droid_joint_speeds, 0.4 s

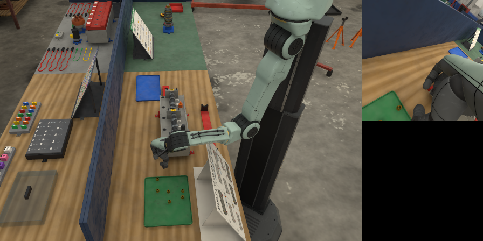R joints 29 8 98 -37 -98 79, 439 -333 165, 5 -2 -100, -42 -91 0, 24, tips 22 23 130, 23 80 130, 8 53 90, -14 48 79. Torso joints 838. Base. Camera 1145 248 1247, -62 -41 -67, -56 83 2

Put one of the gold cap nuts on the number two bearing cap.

[-0.18, 0.43, -0.89, 0.08, -0.43, 1.16, 0.91, -0.001, 0.020, 0.000, -0.001, -0.012, -0.001, 0.000, 0.000, 0.000, 0.000, 0.000, 0.000, 0.000, 0.000, 0.000, 0.000]
